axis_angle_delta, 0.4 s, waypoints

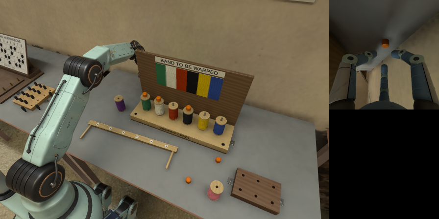R 672 -110 62, 18 -60 -78, 94 -12 31, 37, tips 0 -27 146, 23 14 146, -23 14 147. Base. Camera -62 -487 753, 59 31 -75, 43 -90 -4

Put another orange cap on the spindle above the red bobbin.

position: 0.7 -1.4 -3.8; rotation: 0.76 -0.18 0.62 0.1; thumb: 0.0 0.0 0.0; index: 0.0 0.0 0.1; middle: 0.0 -0.1 0.0
